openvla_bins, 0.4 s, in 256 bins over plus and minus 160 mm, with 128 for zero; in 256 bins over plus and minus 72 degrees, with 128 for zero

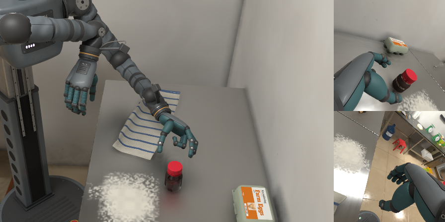R -243 -21 1317, -8 79 61, -28 57 -77, 58, tips 15 10 124, 21 83 125, 4 84 125, -12 84 122, -28 86 109. L 27 125 1359, -12 87 -47, -99 -12 4, 82, tips 15 2 124, 23 -95 126, 6 -95 125, -9 -40 66, -21 -39 59. Camera 1010, 8 -78 -61

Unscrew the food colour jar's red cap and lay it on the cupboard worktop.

126 127 125 128 133 132 154 128 128 128 128 128 128 128 128 128 128 128 128 128 128 128 125 148 136 123 126 128 218 128 128 128 128 128 128 128 128 128 128 128 128 128 128 128
